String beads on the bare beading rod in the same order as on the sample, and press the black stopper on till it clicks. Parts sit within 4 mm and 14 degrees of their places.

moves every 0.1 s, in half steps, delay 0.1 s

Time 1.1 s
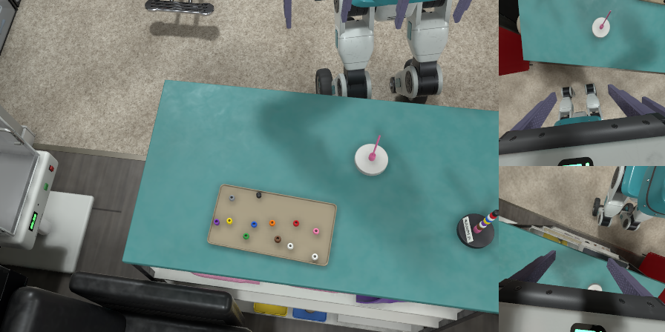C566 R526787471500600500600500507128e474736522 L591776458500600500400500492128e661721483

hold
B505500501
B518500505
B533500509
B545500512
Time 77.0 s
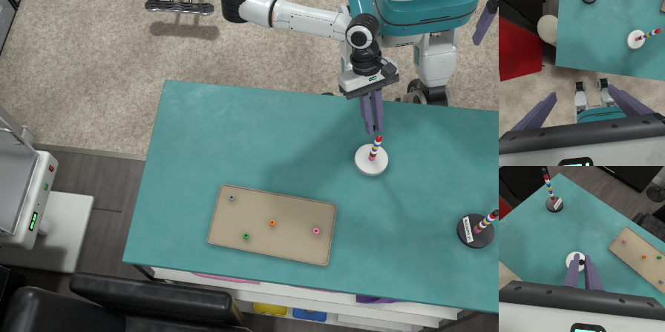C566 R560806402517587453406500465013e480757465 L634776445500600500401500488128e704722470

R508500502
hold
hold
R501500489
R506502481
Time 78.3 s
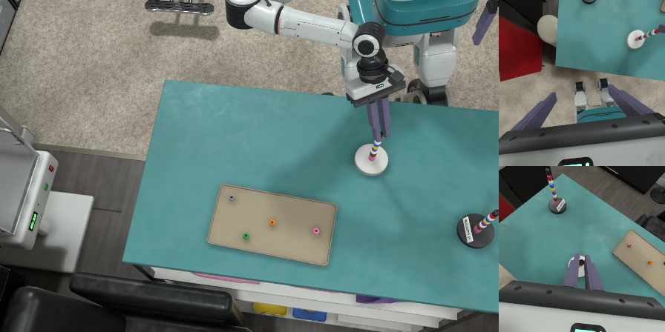C566 R563810398519587454407500463013e483757461 L634776445500600500401500488128e704722470

R500520500
R500528500
R500534500
R498538499
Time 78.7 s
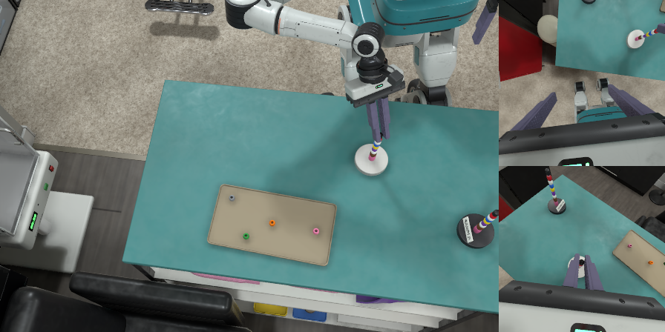C566 R563811398519586452407500463013e482758461 L634776445500600500401500488128e704722470

hold
hold
hold
hold
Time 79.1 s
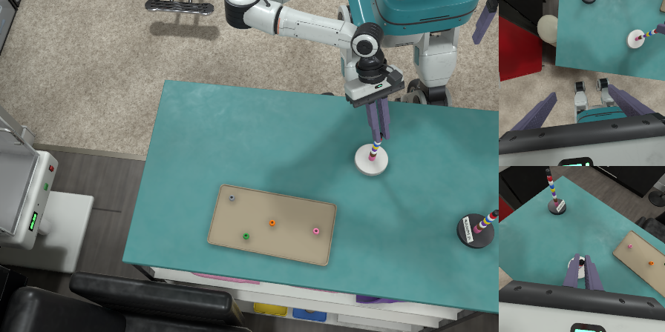C566 R563811398519585451407500463013e482759462 L634776445500600500401500488128e704722470

R498524499
R498514499
R500504500
R500496500e504488497
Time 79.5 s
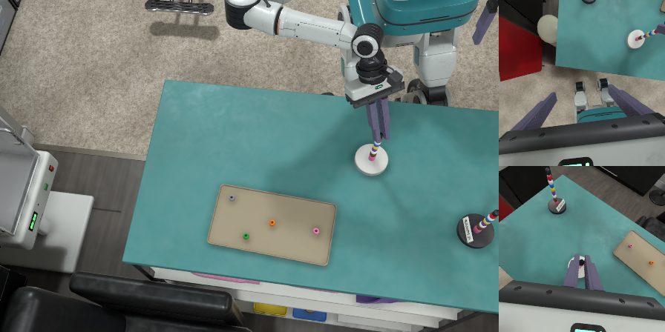C566 R563811398519586452407500463013e482759461 L634776445500600500401500487128e704722470

R500494500
hold
hold
hold
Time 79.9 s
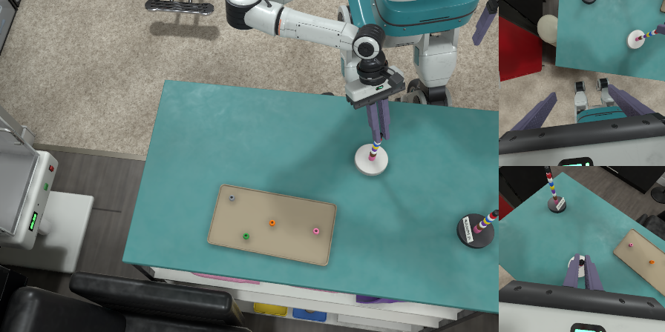C566 R563811398518587454407500463013e483757461 L634776445500600500401500488128e704722470

R500496500
R500498500500500500517
R500500500
hold
hold
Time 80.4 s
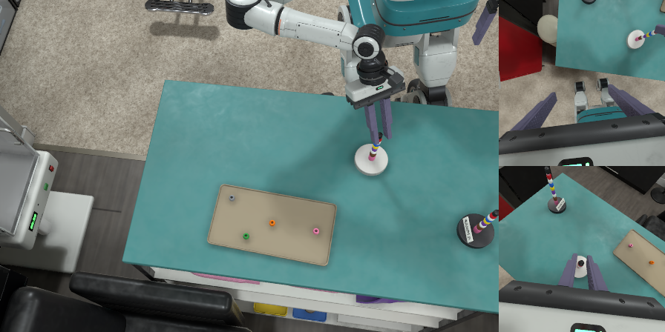C566 R563811398519586453407500463030e483757461 L634776445500600500401500488128e704722470

R498498504
R495482513
R490462526500500500533
R482444545
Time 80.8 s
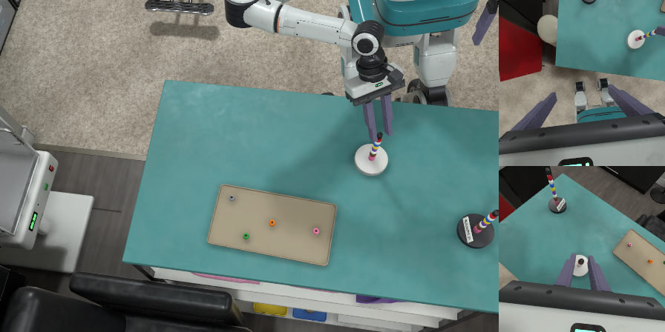C566 R563808400519586453407500463040e482757462 L634776445500600500401500488128e704722470

R476434560500500500540
R470436575502500501533
R468442583502500501540
R466452586502500501532
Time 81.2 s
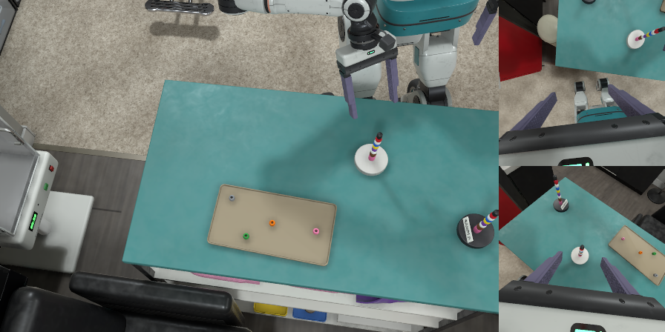C566 R557794414519586453407500463106e478756470 L634776445500600500401500488128e704722470

R467462585
R471474573
R479486555
R490494531
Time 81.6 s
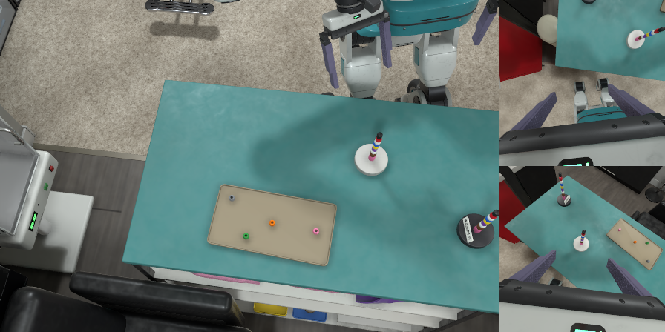C566 R550787430519586453407500463128e473759481 L634776445500600500401500488128e704722470

hold
R499502502
hold
hold
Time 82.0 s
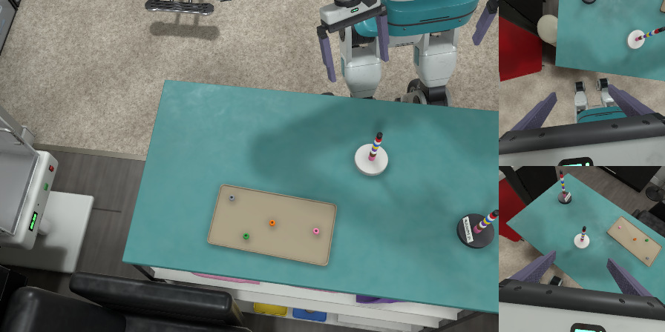C566 R549786433518587454407500463128e472760483 L634776445500600500401500488128e704722470

hold
hold
hold
hold
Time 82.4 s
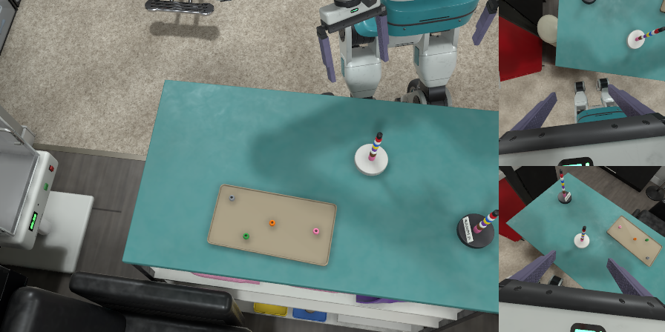C566 R549786433518587454407500463128e472761483 L634776445500600500401500488128e704722470

hold
hold
hold
hold
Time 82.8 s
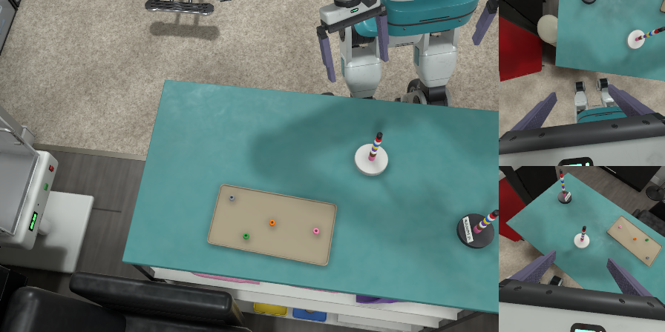C566 R549786433518587454407500463128e472760483 L634776445500600500401500488128e704722470

done
